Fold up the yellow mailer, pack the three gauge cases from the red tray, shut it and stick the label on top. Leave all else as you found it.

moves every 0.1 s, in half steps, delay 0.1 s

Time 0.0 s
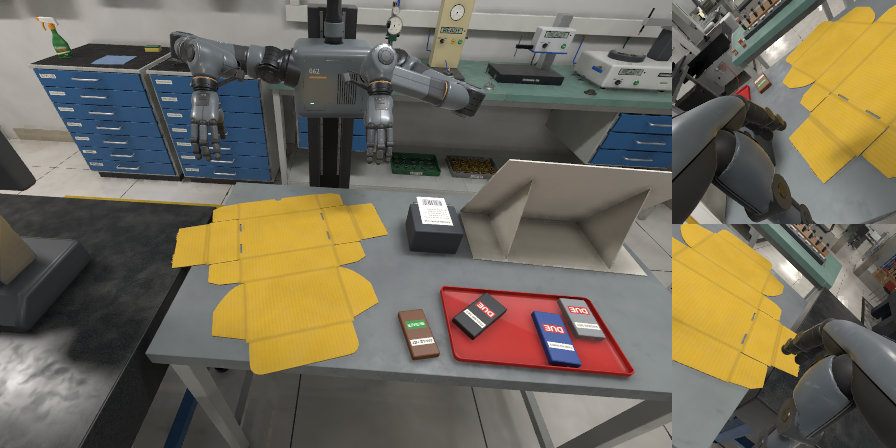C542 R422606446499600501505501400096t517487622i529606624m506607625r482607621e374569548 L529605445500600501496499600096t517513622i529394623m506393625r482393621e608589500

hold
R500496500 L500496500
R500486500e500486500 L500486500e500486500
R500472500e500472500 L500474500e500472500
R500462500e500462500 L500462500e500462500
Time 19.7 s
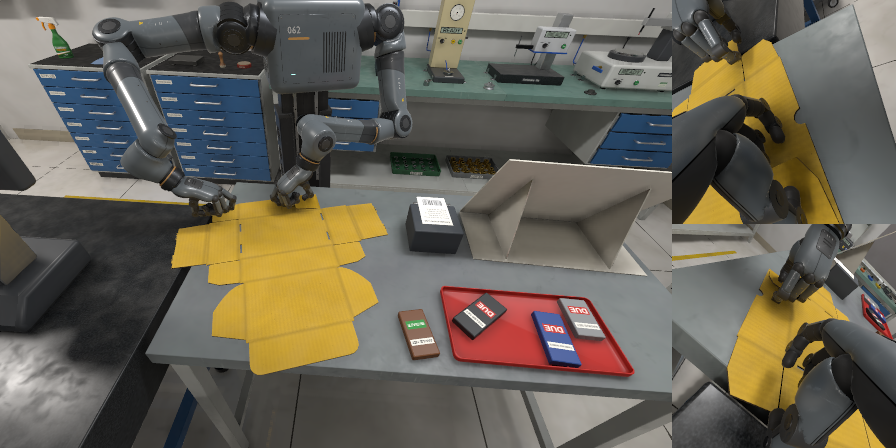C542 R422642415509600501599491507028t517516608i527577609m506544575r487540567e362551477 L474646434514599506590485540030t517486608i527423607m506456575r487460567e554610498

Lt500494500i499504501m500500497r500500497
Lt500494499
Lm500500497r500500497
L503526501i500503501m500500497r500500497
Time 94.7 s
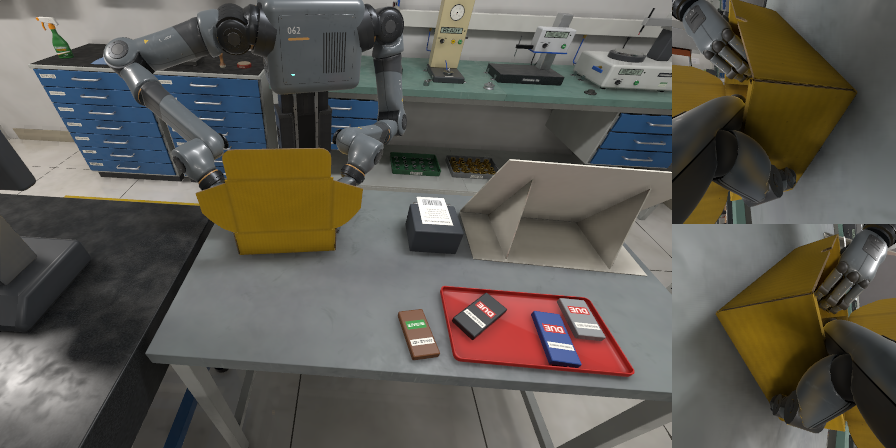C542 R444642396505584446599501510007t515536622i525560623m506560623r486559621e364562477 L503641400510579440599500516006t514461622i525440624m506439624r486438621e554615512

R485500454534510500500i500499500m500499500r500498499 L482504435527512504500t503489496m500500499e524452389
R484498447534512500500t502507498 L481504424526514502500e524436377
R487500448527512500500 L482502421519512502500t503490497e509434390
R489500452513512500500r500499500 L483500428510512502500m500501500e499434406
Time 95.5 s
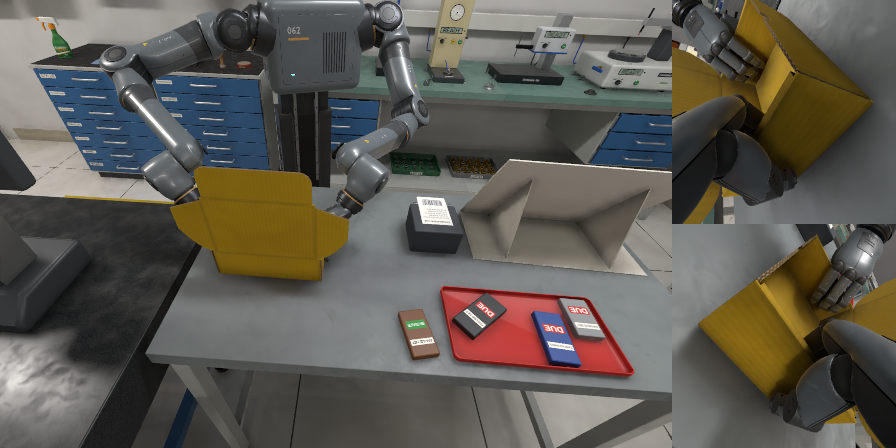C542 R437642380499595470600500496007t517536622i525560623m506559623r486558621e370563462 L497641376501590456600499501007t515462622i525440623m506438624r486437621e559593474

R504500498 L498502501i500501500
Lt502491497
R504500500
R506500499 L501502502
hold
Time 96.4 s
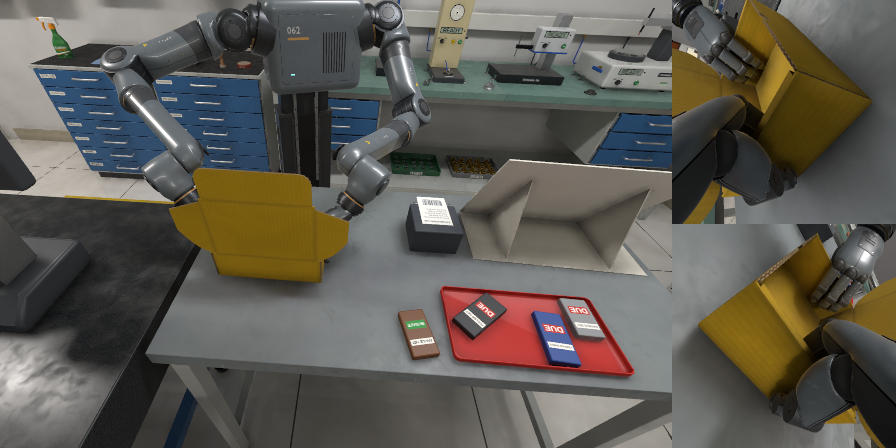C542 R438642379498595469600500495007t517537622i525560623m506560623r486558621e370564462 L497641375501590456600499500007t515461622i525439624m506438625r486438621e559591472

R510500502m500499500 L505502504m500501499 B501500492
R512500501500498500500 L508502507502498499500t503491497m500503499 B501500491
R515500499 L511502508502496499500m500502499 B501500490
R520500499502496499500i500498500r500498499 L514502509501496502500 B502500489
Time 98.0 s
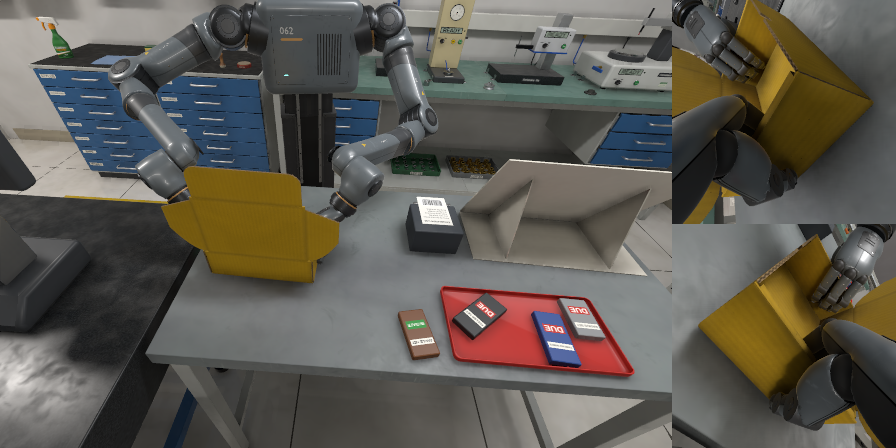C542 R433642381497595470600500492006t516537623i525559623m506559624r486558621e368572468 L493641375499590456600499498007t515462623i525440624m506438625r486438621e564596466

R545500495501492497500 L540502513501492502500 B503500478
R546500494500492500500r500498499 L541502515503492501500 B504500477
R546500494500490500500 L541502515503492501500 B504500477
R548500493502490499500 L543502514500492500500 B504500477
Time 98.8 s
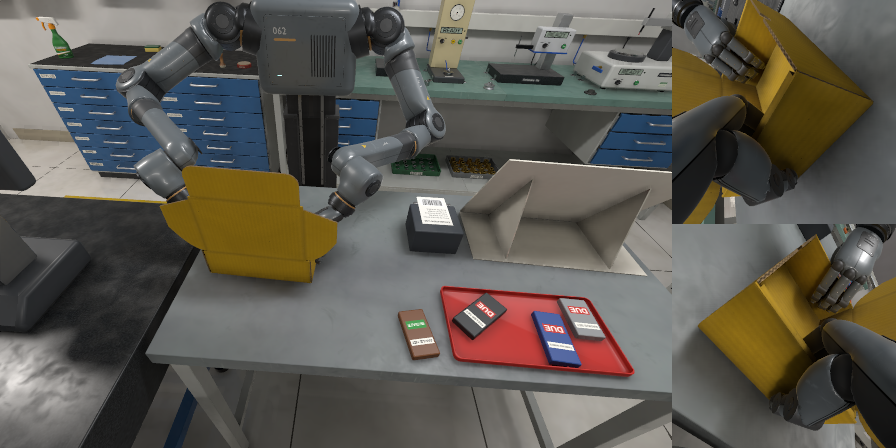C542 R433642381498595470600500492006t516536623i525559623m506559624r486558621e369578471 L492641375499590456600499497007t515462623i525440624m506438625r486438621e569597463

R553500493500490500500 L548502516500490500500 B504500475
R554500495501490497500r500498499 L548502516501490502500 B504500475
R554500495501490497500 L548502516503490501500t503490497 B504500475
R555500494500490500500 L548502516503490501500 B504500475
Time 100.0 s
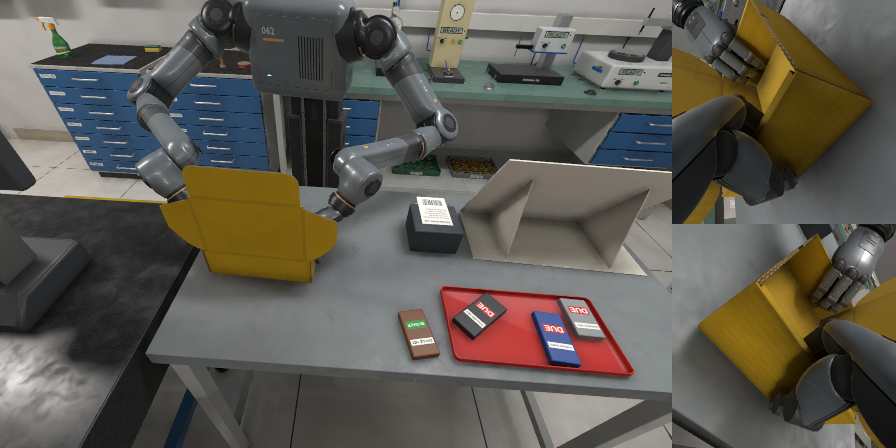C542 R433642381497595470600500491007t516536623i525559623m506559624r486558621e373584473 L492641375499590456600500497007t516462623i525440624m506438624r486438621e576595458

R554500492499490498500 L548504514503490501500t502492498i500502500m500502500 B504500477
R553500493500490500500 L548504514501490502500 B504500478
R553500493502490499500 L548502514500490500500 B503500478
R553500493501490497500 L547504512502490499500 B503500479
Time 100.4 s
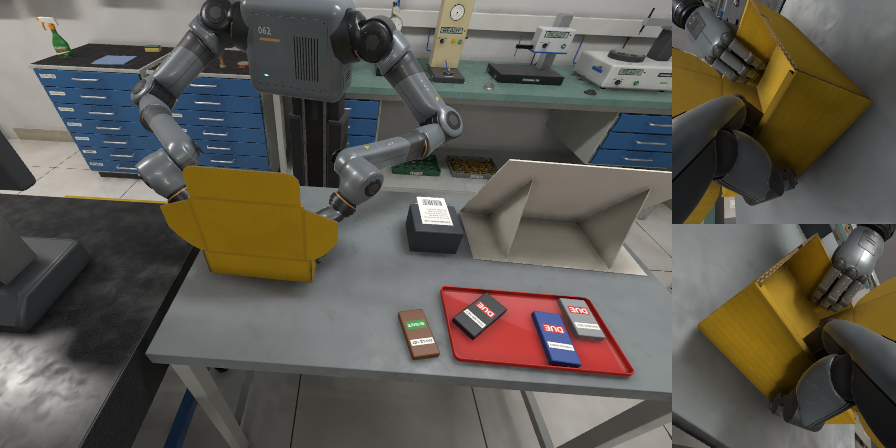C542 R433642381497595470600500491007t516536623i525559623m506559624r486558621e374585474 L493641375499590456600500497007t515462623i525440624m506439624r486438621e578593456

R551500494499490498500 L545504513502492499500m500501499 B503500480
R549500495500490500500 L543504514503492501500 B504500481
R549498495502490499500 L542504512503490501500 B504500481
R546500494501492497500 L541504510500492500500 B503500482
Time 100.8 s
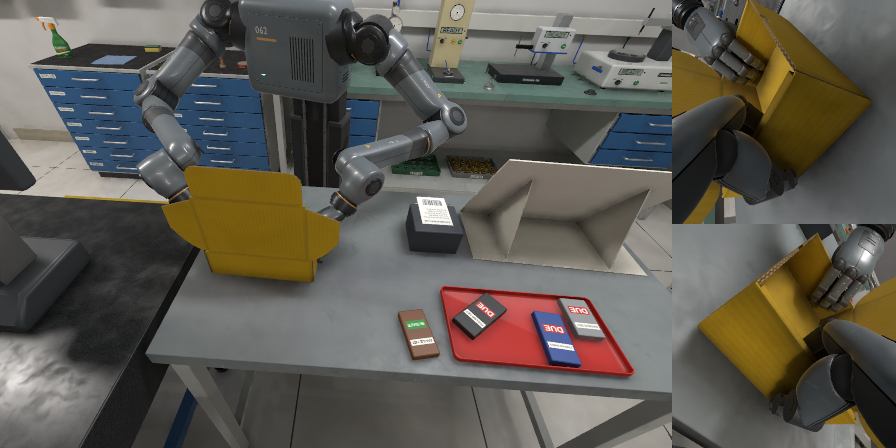C542 R434642381497595469600500492007t516536623i525559623m506559624r486558621e376586474 L494641375499590456600499497007t515462623i525440624m506439624r486438621e580590455

R545500495501492497500 L539504509500492500500e516492532 B502500482
R543498496500492500500 L538504512502492499500e514494531 B502500483
R543500496500492500500 L537504510502492499500 B503500484
R542500494501492497500r500498499 L534504509500494500500 B503500486
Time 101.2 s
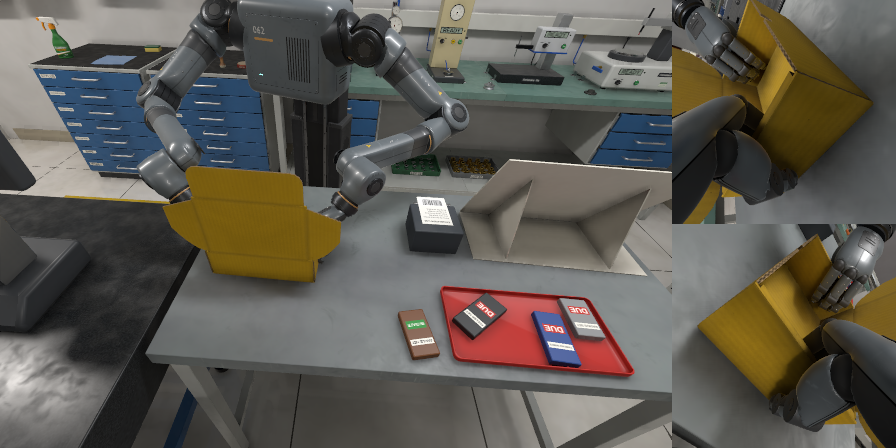C542 R435642380498595470600500493007t516536623i525559623m506559624r486558621e377586474 L494641375500590456600500498007t515462623i525440624m506439624r486438621e580587456

R539500493501492497500 L531504509500494500500 B502500487
R537500494e513496482 L531504509503494501500 B502500488
R535498498500494500500r500499500 L529504508503494501500 B502500488
R532500497502494499500 L526504507502494499500t503492497 B502500489
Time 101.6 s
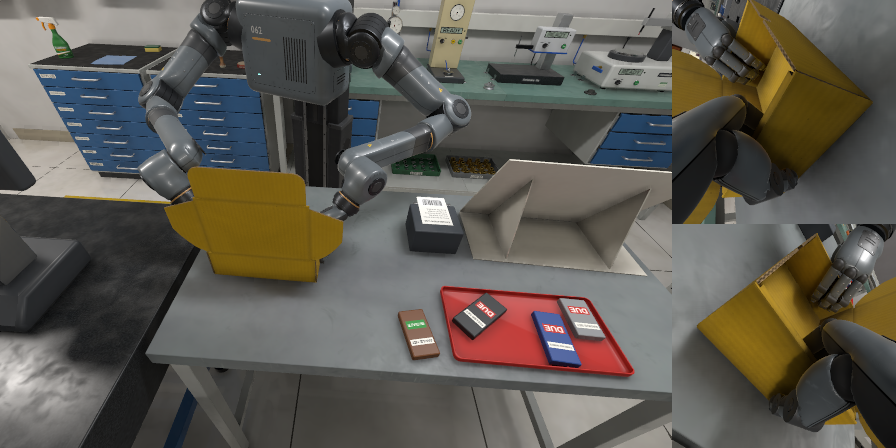C542 R436642380498595470600500493007t516536623i525559623m506559624r487557621e379586473 L495641375500590456600500499007t515462623i525440624m506439624r486438621e581585456

R531500495501494497500 L524504508 B502500490
R528500497499494498500 L522504507500496500500 B501500492
R528500497 L521504505500496500500 B501500493
R526500498502496499500 L519504506502496499500 B501500494
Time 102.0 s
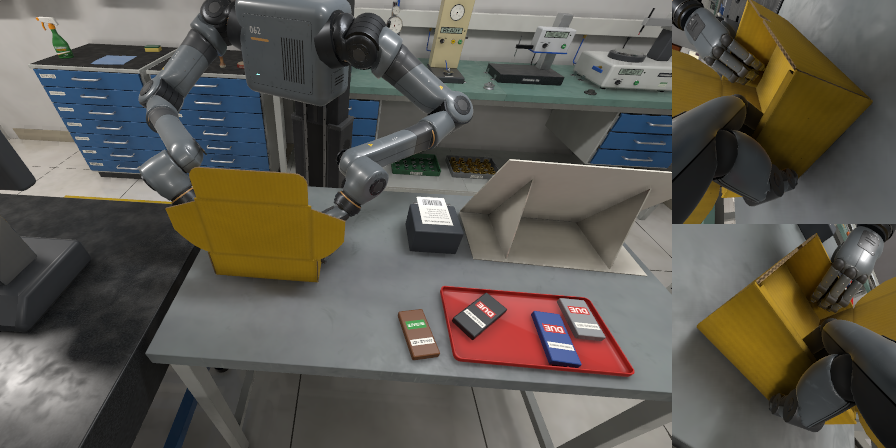C542 R436642379498595469600500494007t516536623i525559623m506559624r487557621e380585473 L496641375500590456600499499007t516463623i525440624m506439624r486438621e581583456

R523500497502496499500 L516504505503496501500 B501500495
R519500497 L513504503 B501500496
R518500500501498497500 L510504502500498500500
R515500499 L508504503
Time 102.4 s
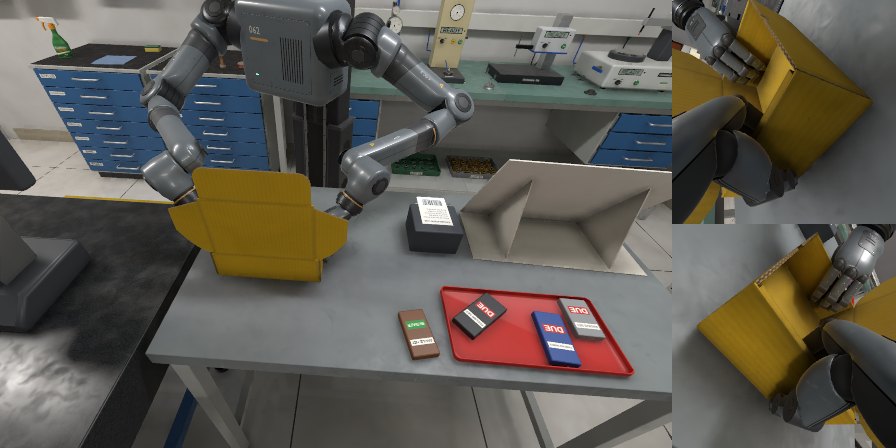C542 R438642379498595470600500495007t516535623i525559623m506559624r487557621e381585473 L497641375500590456600500500007t516463623i525440624m506439624r486438621e582581456

R513500500500498500500 L508502503502498499500
R515500499500498500500 L507504501
R511500499
hold
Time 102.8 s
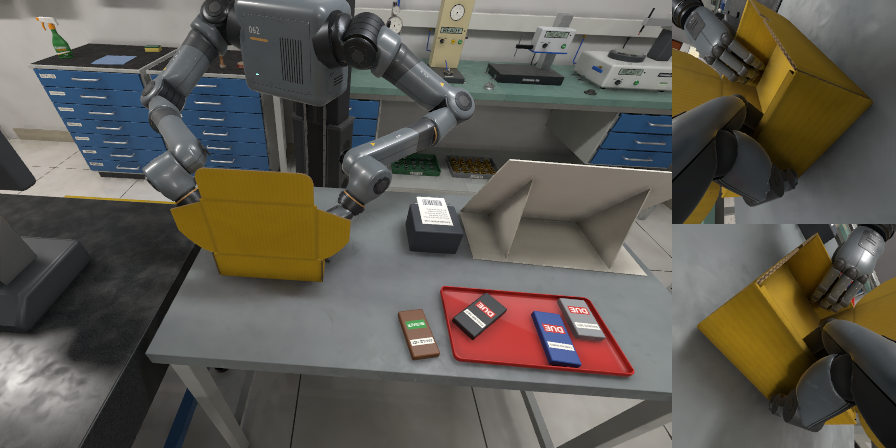C542 R439642379498595469600500496007t516535623i525559623m506559624r487557621e381585472 L499641375501590456600499501007t516463623i525440624m506439624r486438621e582581457

hold
R509498500t501506499i500503501m500503501r500502501 L495502503501510502500t501495499r500501500
R510498502t500486503i502518504m500519504r499517504 L490500503501518502500t500499500i500501500m500501500r500501500
R511496503t500466502i503536503m500538503r497535503 L491500505501514502500t501500500i500499500m500499500r500499500
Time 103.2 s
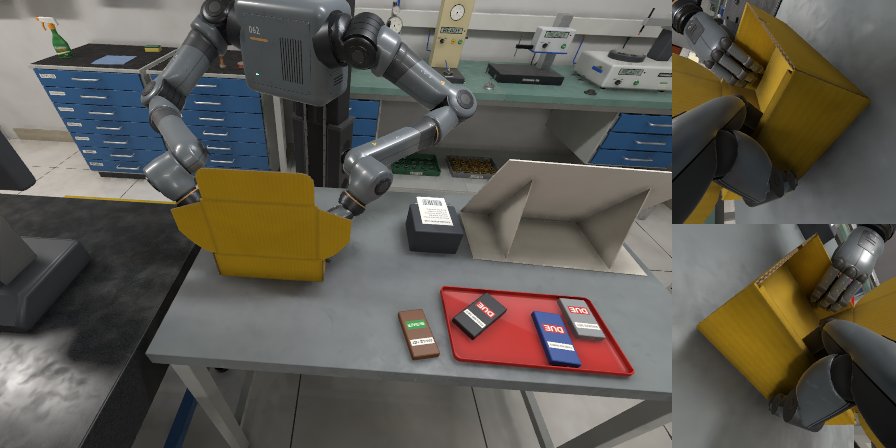C542 R439641379499595469600500496010t516534623i525560624m506560624r486558622e381585472 L498640376499590456600500497008t515464623i525441624m506439624r486439621e583579456

R507496505t500459499i504540500m500540501r497539500 L496498505t501499499i500497500m500497500r500497500
R499494507t501463495 L498496505t501501499i500497500m500496500r500496500
R498488510t501479496i501515497m500515497r498516497 L498488510t500502499i500497500m500496500r500496500
R498462519502504499500t501492498r499510498 L500464518500496500500t500510500i501492500m500492500r499492500
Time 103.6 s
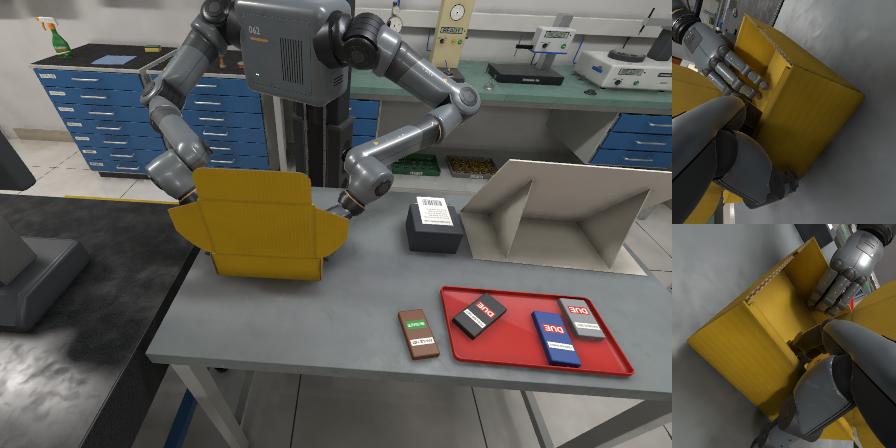C542 R441640380499595470600500496095t516491623i529602625m506602626r483599623e381585472 L497640377496590456600500492012t516465623i525438624m506436624r486436621e584577454

R499434528504510498500 L503444523502492499500t501516501i501486501m500487501r499489500
R495426530508514498500 L506438524508490498500t501520501i502482501m500484501r499489500
R489434526515516499500 L507446521514488497500t501520501i502482501m500482501r499487500
R481444521523518497500 L509458513522486495500i501489500m500489500r499488500
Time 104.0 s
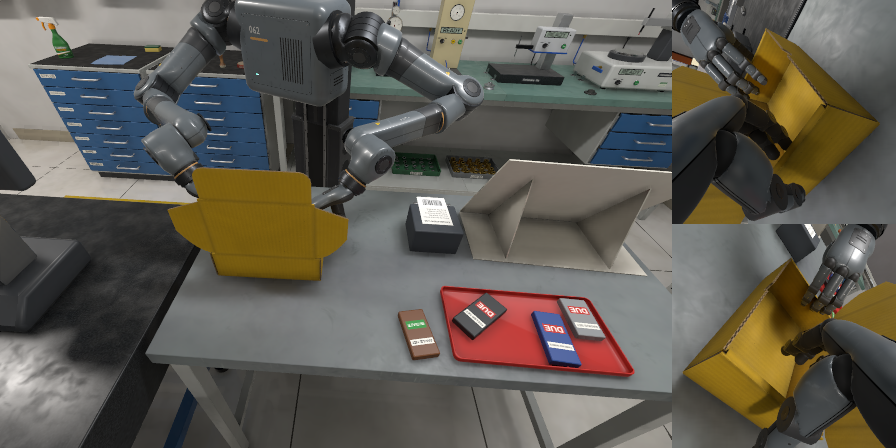C542 R440627386498596474599499488096t517487622i529605624m506607625r482606622e376583476 L498628382500591459600500498045t516483624i526422625m506422625r485424621e586573458

R477452516526520493500 L514466509527484495500r499491500
R472470515520524485500 L517468507529484494500
R467486515510528479500 L521470505529484494500
R463494515502530479500 L539482493526480493500
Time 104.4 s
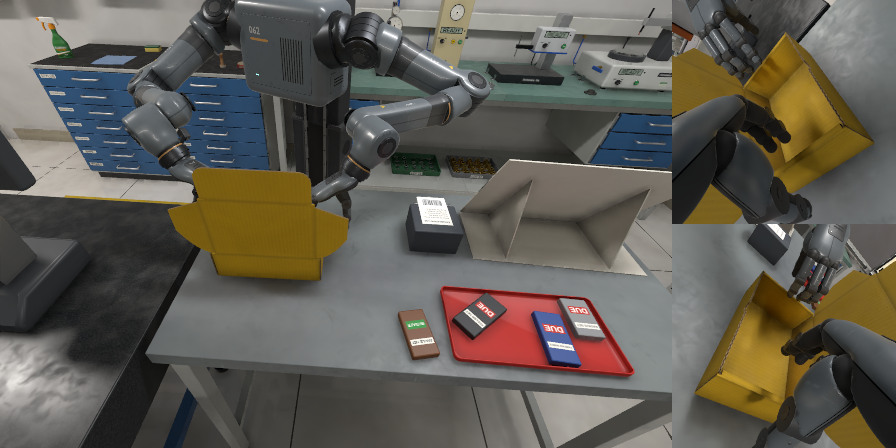C542 R435619390502599489596494471096t517487622i529604624m506607625r482606622e372581477 L502621384507597478599495510063t517493624i527414625m506413624r484414621e587569455

R463496515502530477500 L561496480524474494500
R465496511502528477500 L576504472524470494500
R467496510502528477500 L578506469521468493500
R465496511502530477500 L575506462516466496500
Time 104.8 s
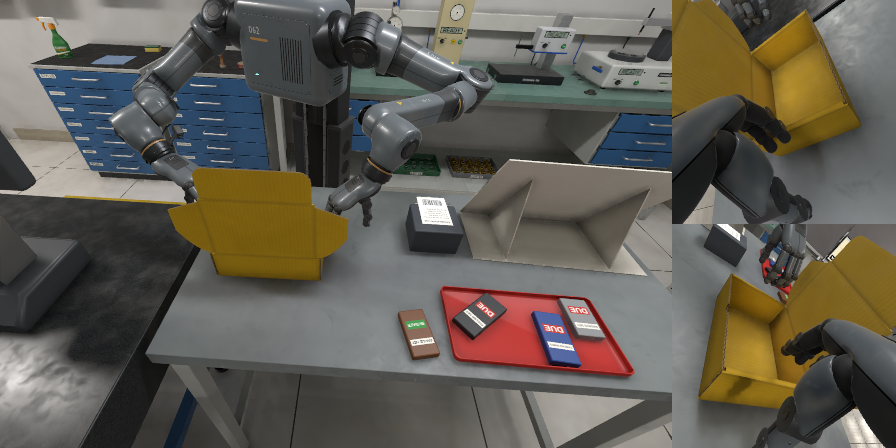C542 R427617393517598487584479451096t517487622i529604624m506607625r482607622e367585489 L515620380513599499595487528063t517493624i527414625m506413624r484414621e588567454

R463496515502530477500 L570506457510466497500
R463494515502530477500 L566504453504464500500
R464496514502530477500 L564504449501462502500
R464496514502530477500 L559506449496462502500
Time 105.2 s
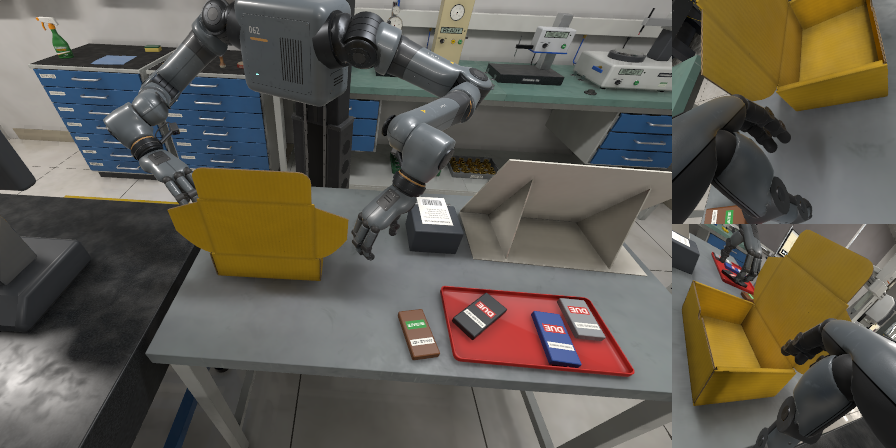C542 R420616396531594483566466433096t517487622i529604624m506607625r482607622e366589502 L530621371513599509584484551063t517493624i527414625m506413624r484414621e588567455

R464496514502528477500 L555506454496462502500
R464496514502528477500 L551504463496462502500
R465496516502530477500 L545504470496462500500
R465496516502530479500 L541504474495462498500
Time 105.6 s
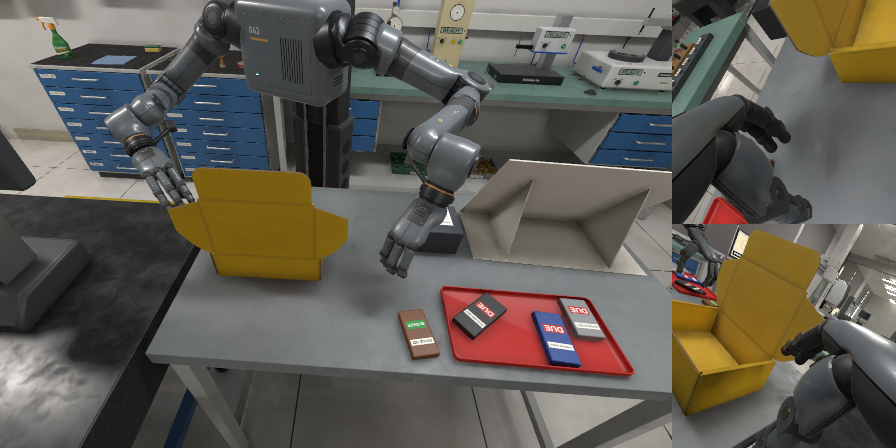C542 R412615398542587475542457420096t517487622i529604624m506607625r482607622e366593514 L542622362508599510566487574063t517493624i527414625m506413624r484414621e587569456

R465496516502530477500 L537506476496462500500
R464496514502530477500 L538506478496462500500
R466498513502528477500 L536506479496462500500
R467498515502528477500 L536506479496462500500
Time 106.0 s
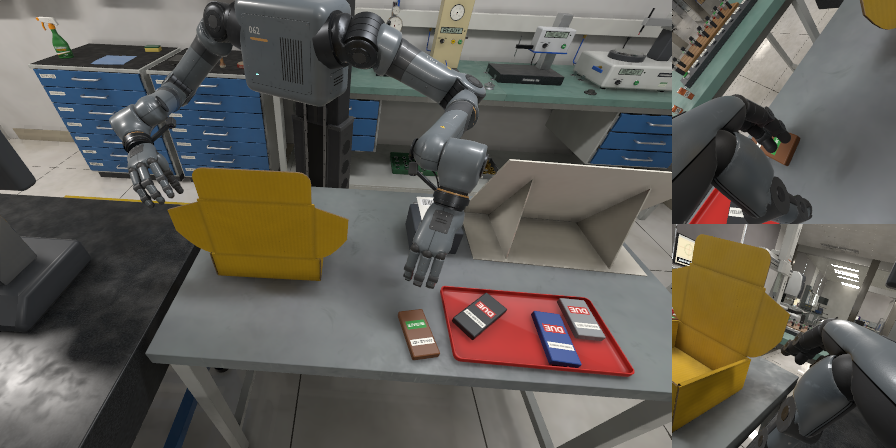C542 R405613401550580466515453413096t517487622i529604624m506607625r482607622e369595525 L550623356505599509542489590063t517493624i527414625m506413624r484414621e587572458

R467496515502530477500 L536506479496462500500
R467496515502530477500 L538504478496462500500
R467496515502530477500 L538506478497462499500
R467496515502530477500 L538506478496462497500
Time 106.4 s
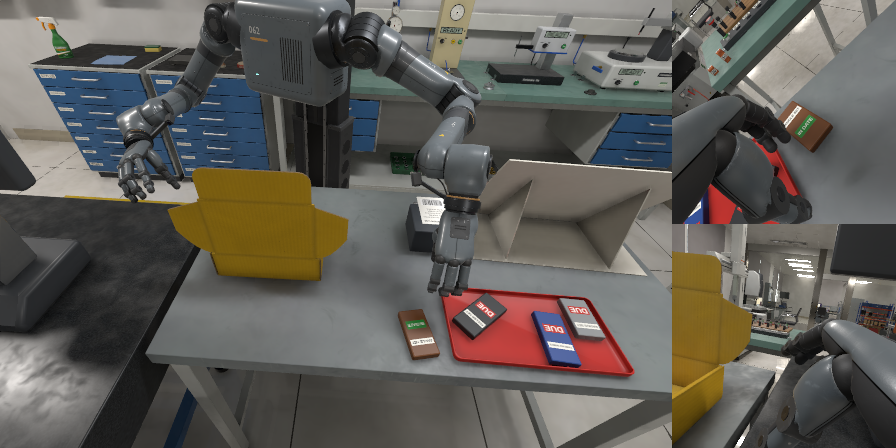C542 R398612404554571455487454412096t517487622i529604624m506607625r482607622e375599535 L558625352502600508514492599063t517493624i527414625m506413624r484414621e585575458

R467496515502528479500 L536506477495462498500
R467496515502528479500 L536506479496462500500e493512490
R469498514502530477500 L536504479496462500500
R469498514502530477500 L538504478496462500500
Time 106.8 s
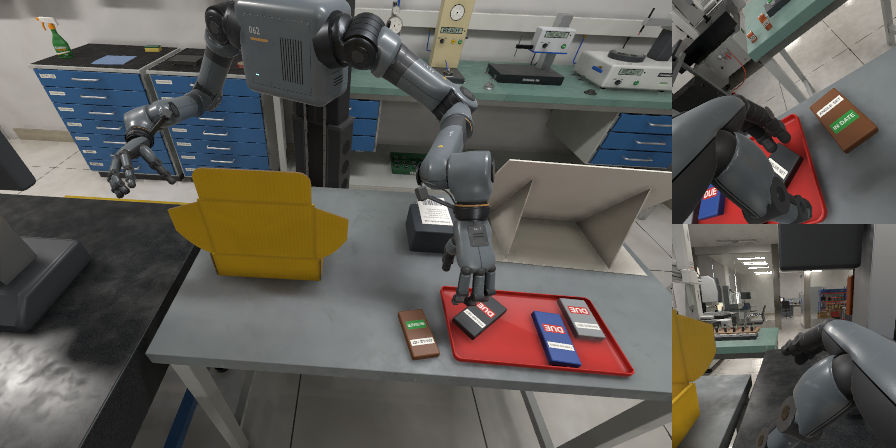C542 R391611407555562443460460418096t517487622i529604624m506607625r482607622e386605541 L567626347501600505485495599063t517493624i527414625m506413624r484414621e583579456

R469496514502530477500 L538506478496462500500
R469496514502530477500 L536506479496462500500
R470498516502530477500 L535508480496462500500
R470496516502528477500 L533516481497466499500
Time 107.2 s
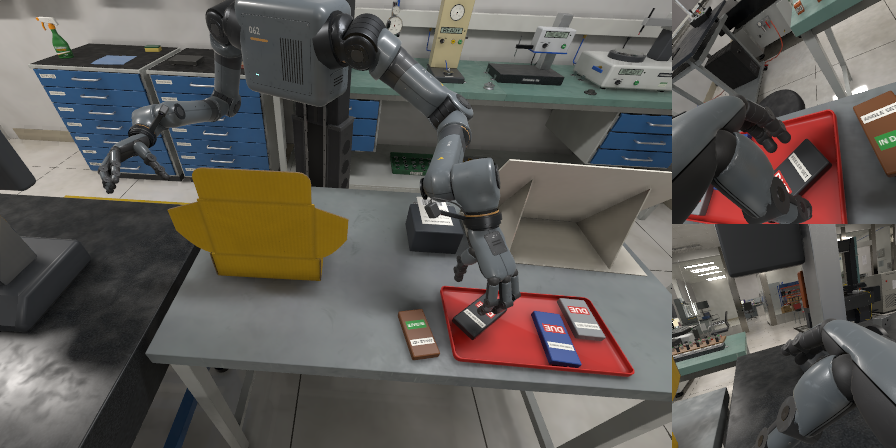C542 R383610410550553432436470429096t517487622i529604624m506607625r482607622e402612543 L575627342499600502457498590063t517493624i527414625m506413624r484414621e580582453

R471496513502528477500 L528524484497472499500
R469496514502530479500e559510488 L515534490497484499500
R469496514502530479500e542504494 L503538496
R471496513502530477500e529502496 L501526502
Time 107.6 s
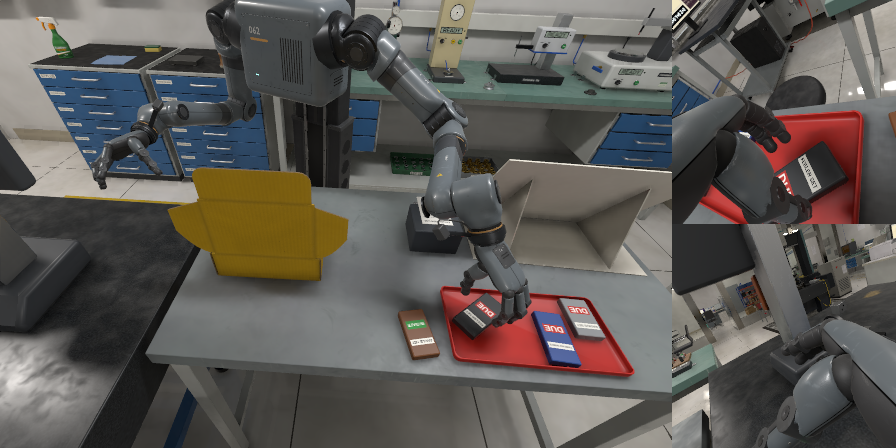C542 R376609413542546422418483446096t517487622i529604624m506607625r482607622e416615540 L579634339499600501443499582063t517493624i527414625m506413624r484414621e577586449

R471496513502528477500e526502493
R475496513501526479500e525504492
R478496509501524484500e522504491
R487498505502514490500
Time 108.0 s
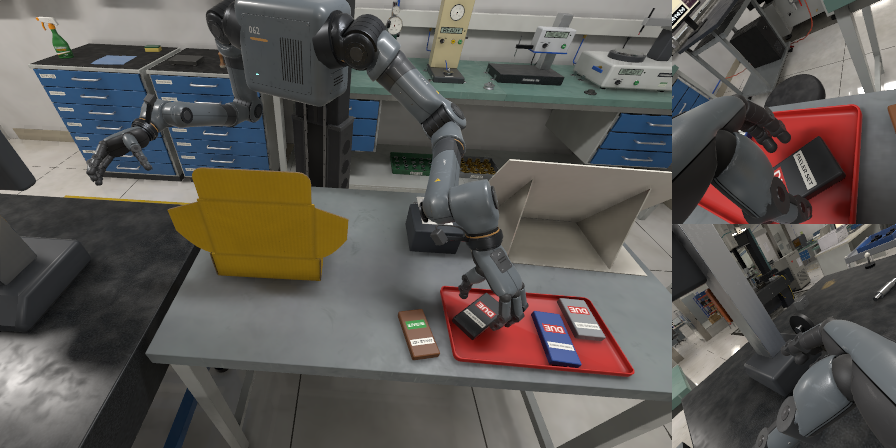C542 R370608416532540414407498464096t517487622i529604624m506607625r482607622e422615539 L579636339500600500443500582063t517493624i527414625m506413624r484414621e576587449

hold
hold
R499498503 L497498499
hold
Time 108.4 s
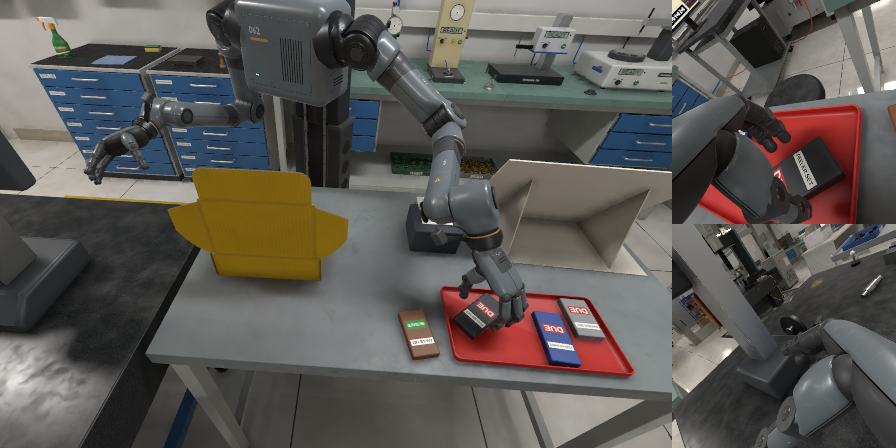C542 R369607416530540413405501468096t517487622i529604624m506607625r482607622e424616538 L580636339500600500443500582063t517493624i527414625m506413624r484414621e576587449

R500500500
Le478528500
Le450558499
Le434568494
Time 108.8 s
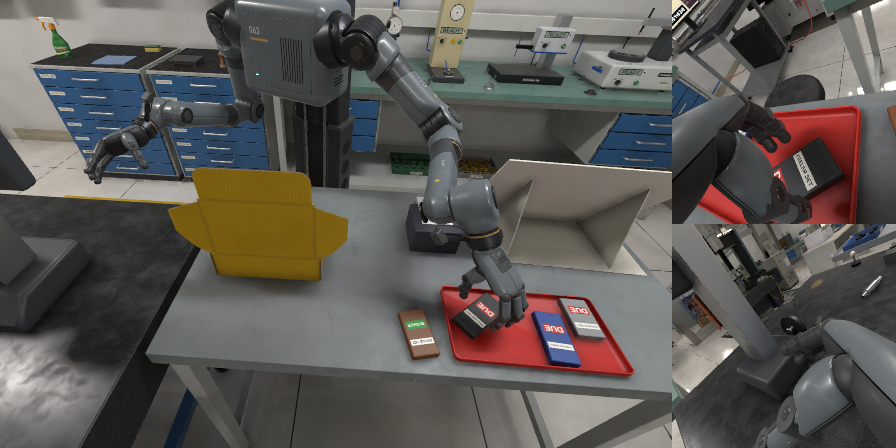C542 R369607416530540413405501468096t517487622i529604624m506607625r482607622e423616538 L579635339499600500443500582063t517493624i527414625m506413624r484414621e574589449

Le427562488
L500500500e422554484
Le419548479
L500498500e419540474
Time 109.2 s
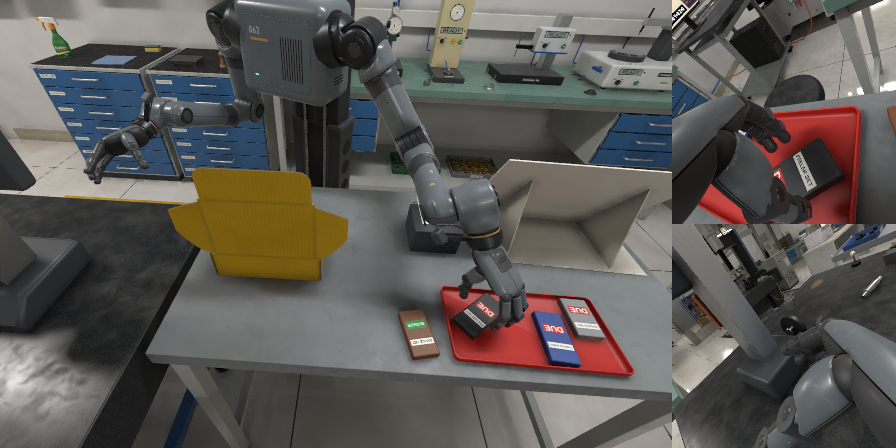C542 R369607416530540413405501468096t517487622i529604624m506607625r482607622e424615538 L579636339499600500443499582063t517493624i527414625m506413624r484414621e559603447

Le417530471
Le418520468
L500502500e445510477
Le478504489
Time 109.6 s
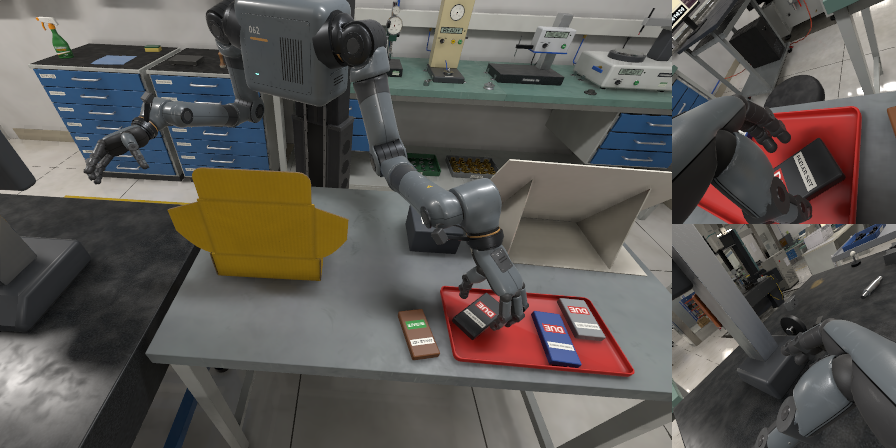C542 R369607416530540413405501468096t517487622i529604624m506607625r482607622e424615538 L579636339499600500443499582063t517493624i527414625m506413624r484414621e541609441

hold
hold
hold
L509514504499502498500
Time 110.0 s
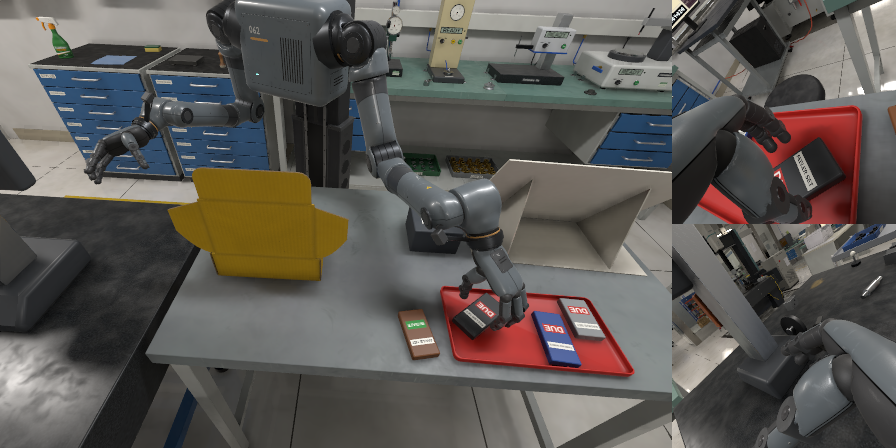C542 R369607416530540413405501468096t517487622i529604624m506607625r482607622e423616538 L579636339500600501443499582063t517493624i527414625m506413624r484414621e538610440

L517528507499504498500
L514536506
L505532502498502501500
L498520501
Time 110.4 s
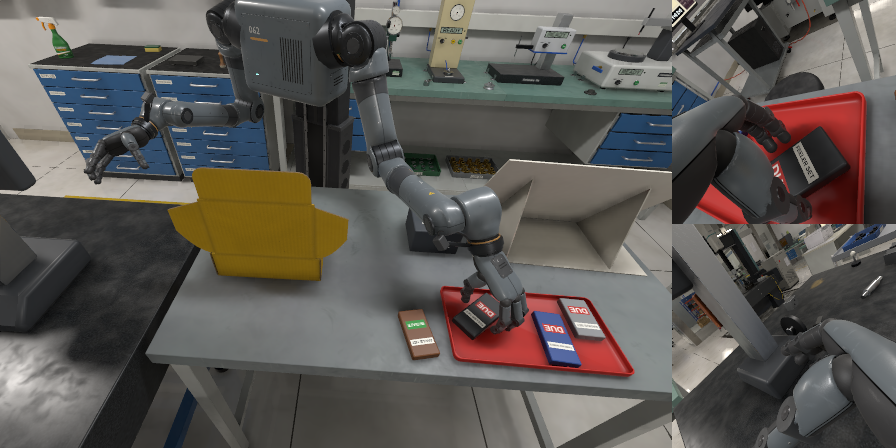C542 R369607416530540413405501468096t517487622i529604624m506607625r482607622e423616538 L582642340500600500444500583063t517493624i527414625m506413624r484414621e539610442

L497506499
L497500499
hold
hold
